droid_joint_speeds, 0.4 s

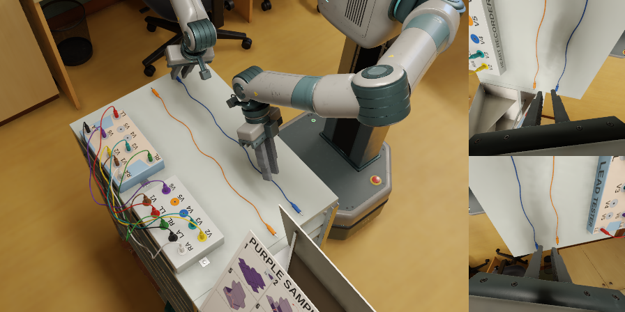R joints 106 24 -121 109 89 -89 10, 571 -213 130, 6 -45 -89, 94 -27 20, 22. L joints 108 25 -124 110 89 -86 10, 566 227 130, 6 45 -89, -94 -28 -20, 22. Torso joints 740. Base. Camera 1055 734 1241, -33 -45 -83, -81 59 0

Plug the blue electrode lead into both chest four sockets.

[-0.16, -0.16, -0.30, 0.03, -0.09, -0.17, -0.26, 0.83, -0.20, -0.20, -0.24, 0.00, -0.08, -0.19, -0.24, 0.83, -0.001, 0.000, 0.000, 0.000]
